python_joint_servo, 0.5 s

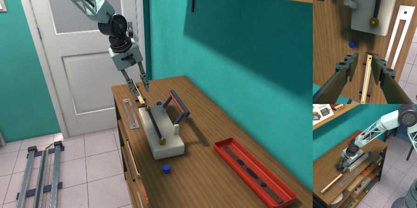R joints -27 29 110 -3 21 -60, 756 360 120, 32 14 -94, -95 3 -32, 38. Torso joints 25. Camera 540 -580 613, 25 82 -52, 95 -31 -2
arm.servo_j([-0.468, 0.499, 1.927, -0.051, 0.361, -1.054])
arm.gripper.move(0.038)
torso.move(0.025)

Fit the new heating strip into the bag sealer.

arm.servo_j([-0.570, 0.681, 1.541, -0.004, 0.843, -0.984])
